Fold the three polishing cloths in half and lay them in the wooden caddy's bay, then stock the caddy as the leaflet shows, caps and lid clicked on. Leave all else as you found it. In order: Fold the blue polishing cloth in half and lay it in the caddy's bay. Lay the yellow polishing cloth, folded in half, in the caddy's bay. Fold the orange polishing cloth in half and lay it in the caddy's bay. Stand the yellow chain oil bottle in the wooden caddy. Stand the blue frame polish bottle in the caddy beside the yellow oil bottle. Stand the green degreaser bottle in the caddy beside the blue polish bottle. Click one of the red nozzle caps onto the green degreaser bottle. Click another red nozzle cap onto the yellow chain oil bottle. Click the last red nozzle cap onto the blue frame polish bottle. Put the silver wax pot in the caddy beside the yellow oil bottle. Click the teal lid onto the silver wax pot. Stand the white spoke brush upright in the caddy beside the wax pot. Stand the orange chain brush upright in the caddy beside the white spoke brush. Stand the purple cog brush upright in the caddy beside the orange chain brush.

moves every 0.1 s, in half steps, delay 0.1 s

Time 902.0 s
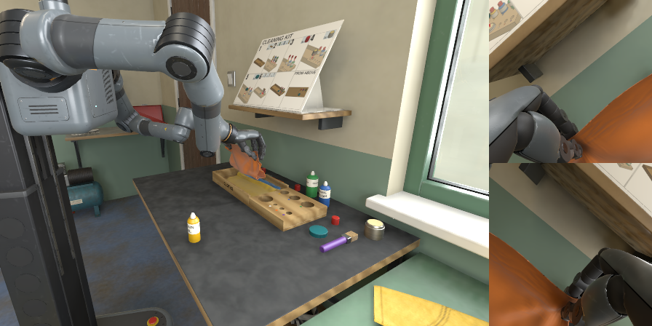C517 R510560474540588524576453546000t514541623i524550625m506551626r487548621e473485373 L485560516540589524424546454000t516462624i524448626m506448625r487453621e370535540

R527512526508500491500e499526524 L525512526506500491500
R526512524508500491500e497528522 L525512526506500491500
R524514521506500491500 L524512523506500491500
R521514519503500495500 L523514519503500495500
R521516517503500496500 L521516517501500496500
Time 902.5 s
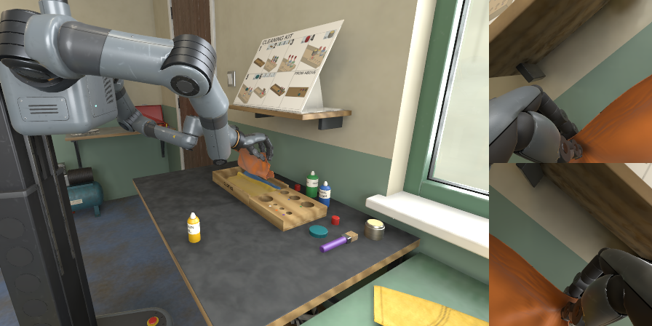C517 R518563482548583529571444543000t514541623i524550625m506551626r487548621e472492380 L492563523547583529429555457000t516462624i524448626m506448625r487453621e372535540

R522514513503500496500 L519516514501500496500
R518516512 L518516512
R518516512501500496500 L518518512502500498500
R516516512 L516516512503500496500
R509512504 L509510506
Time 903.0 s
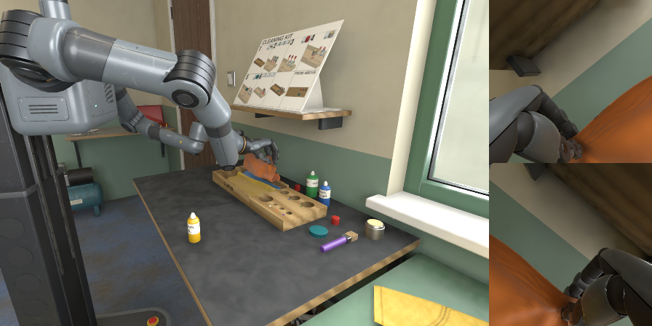C517 R523568486550581530569442543000t514541623i524550625m506551626r487548621e471498385 L498568527549582530430558458000t516462624i524448626m506448625r487453621e375537539

hold
hold
hold
R500498500
hold
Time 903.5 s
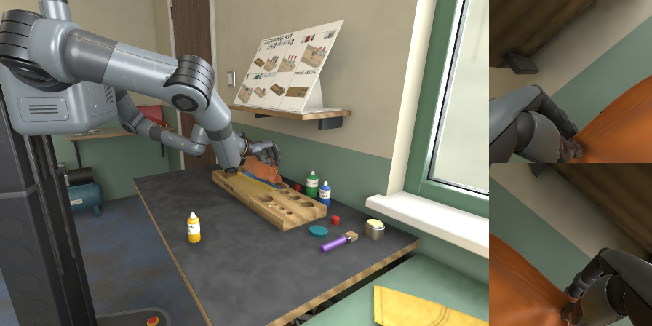C517 R524569486550581530569441543000t514541623i524550625m506551626r487548621e471499386 L499569528551581530431559458000t516462624i524448626m506448625r487453621e376537538

hold
hold
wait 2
R498508500502500500500e499502504 L498508500
R496518497e499508506 L496518497
R495520497 L495520497
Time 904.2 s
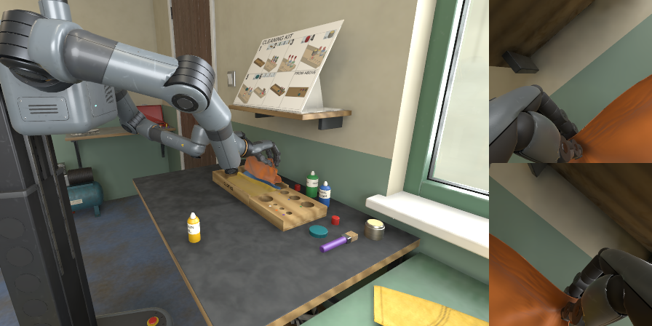C517 R524571486550581531569441542000t514541623i524550625m506551626r487548621e471499386 L499571528551581530431559458000t516462624i524448626m506448625r487453621e375537538

R495520495 L495518497
R493516494502500498500 L491516494
R487516493 L488516491
R486514491 L488514491e494498499
R486512491500500498500 L486512491500500498500e494498501
